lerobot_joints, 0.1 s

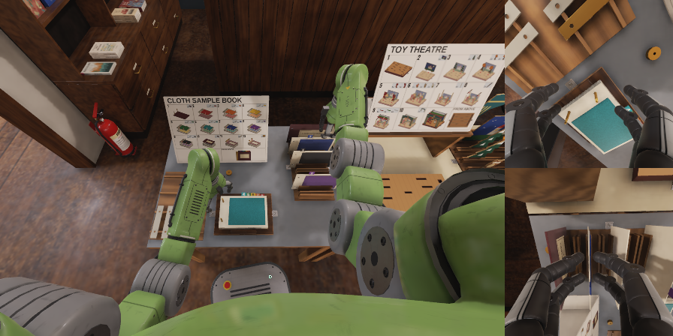R joints 22 28 42 26 140 118 -53, 597 -410 974, 0 0 -100, -99 16 0, 12, tips 18 -14 147, 18 14 147, -18 14 146, -18 -14 147. L joints -20 -23 57 65 137 123 -73, 427 70 891, 0 1 -100, 64 -77 -1, 97, tips 18 60 147, 18 -53 147, -18 -52 147, -18 50 147. Torso joints 818. Base. Head -10 60. Camera 100 -13 1648, 49 -9 -87, -17 -98 0
{"right_j1.pos": 22.4, "right_j2.pos": 28.2, "right_j3.pos": 41.5, "right_j4.pos": 26.2, "right_j5.pos": 140.2, "right_j6.pos": 118.2, "right_j7.pos": -52.9, "right_grip.pos": 10, "right_thumb_x.pos": 18.5, "right_thumb_y.pos": -13.9, "right_thumb_z.pos": 146.7, "right_index_x.pos": 18.4, "right_index_y.pos": 14.2, "right_index_z.pos": 146.8, "right_middle_x.pos": -18.4, "right_middle_y.pos": 14.2, "right_middle_z.pos": 146.3, "right_ring_x.pos": -18.4, "right_ring_y.pos": -14.0, "right_ring_z.pos": 146.6, "left_j1.pos": -20.5, "left_j2.pos": -22.7, "left_j3.pos": 57.1, "left_j4.pos": 64.7, "left_j5.pos": 136.9, "left_j6.pos": 123.0, "left_j7.pos": -72.6, "left_grip.pos": 77, "left_thumb_x.pos": 18.2, "left_thumb_y.pos": 59.5, "left_thumb_z.pos": 147.0, "left_index_x.pos": 18.4, "left_index_y.pos": -53.1, "left_index_z.pos": 147.0, "left_middle_x.pos": -18.4, "left_middle_y.pos": -52.5, "left_middle_z.pos": 147.0, "left_ring_x.pos": -18.4, "left_ring_y.pos": 50.5, "left_ring_z.pos": 146.7, "t1.pos": 817.9, "forward.pos": 0.0, "left.pos": 0.0, "turn_left.pos": 0.0, "pan.pos": -10.0, "tilt.pos": 59.9}

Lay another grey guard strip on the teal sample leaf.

{"right_j1.pos": 22.4, "right_j2.pos": 28.2, "right_j3.pos": 41.6, "right_j4.pos": 26.2, "right_j5.pos": 140.1, "right_j6.pos": 118.2, "right_j7.pos": -52.9, "right_grip.pos": 9, "right_thumb_x.pos": 18.5, "right_thumb_y.pos": -13.9, "right_thumb_z.pos": 146.7, "right_index_x.pos": 18.4, "right_index_y.pos": 14.4, "right_index_z.pos": 146.9, "right_middle_x.pos": -18.4, "right_middle_y.pos": 14.4, "right_middle_z.pos": 147.1, "right_ring_x.pos": -18.4, "right_ring_y.pos": -14.3, "right_ring_z.pos": 146.7, "left_j1.pos": -15.5, "left_j2.pos": -20.3, "left_j3.pos": 58.4, "left_j4.pos": 59.9, "left_j5.pos": 138.0, "left_j6.pos": 121.1, "left_j7.pos": -92.0, "left_grip.pos": 63, "left_thumb_x.pos": 18.2, "left_thumb_y.pos": 50.5, "left_thumb_z.pos": 147.0, "left_index_x.pos": 18.4, "left_index_y.pos": -42.1, "left_index_z.pos": 147.0, "left_middle_x.pos": -18.4, "left_middle_y.pos": -41.5, "left_middle_z.pos": 147.0, "left_ring_x.pos": -18.4, "left_ring_y.pos": 38.5, "left_ring_z.pos": 146.8, "t1.pos": 817.9, "forward.pos": 0.0, "left.pos": 0.1, "turn_left.pos": 0.0, "pan.pos": -10.0, "tilt.pos": 59.9}
